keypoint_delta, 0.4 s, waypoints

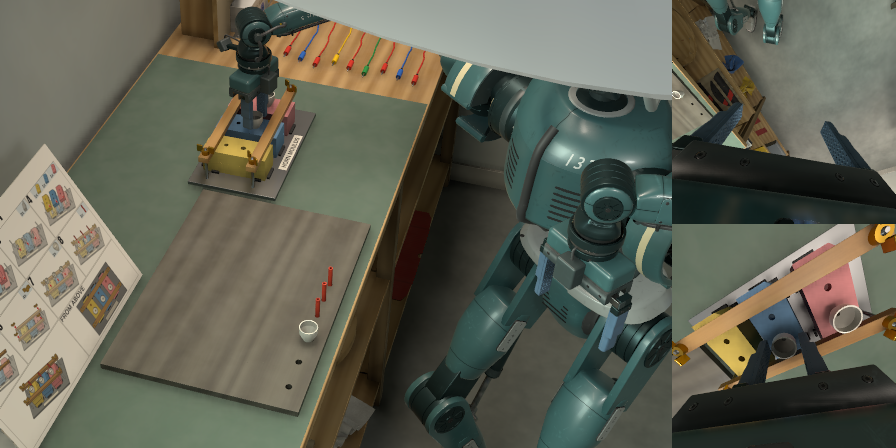R -120 1251 1733, 0 100 0, 50 0 87, 41. L 350 991 954, 0 100 0, 57 0 -82, 110. Base. Camera 1336, 2 66 75, 100 -4 0

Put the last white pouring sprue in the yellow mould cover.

R505472479497501497502501505 L500500500 B500500500
